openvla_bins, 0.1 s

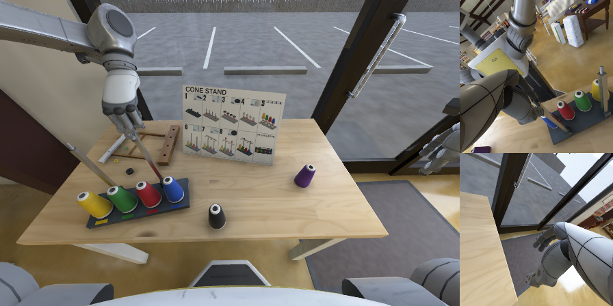R 493 20 381, 0 67 74, 76 -49 44, 60, tips 12 12 134, 26 89 136, 7 89 135, -11 43 71. L -255 -50 405, -1 74 68, -23 -66 71, 0, tips 17 -39 134, 17 -60 136, 7 -49 68, -11 -47 60. Base. Camera 549, 0 -67 -74

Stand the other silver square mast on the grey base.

128 128 128 128 128 128 149 128 128 128 128 128 128 128 128 128 128 128 128 129 129 129 128 128 128 0 128 128 128 128 128 128 128 128 128 128 128 128 128 128 128
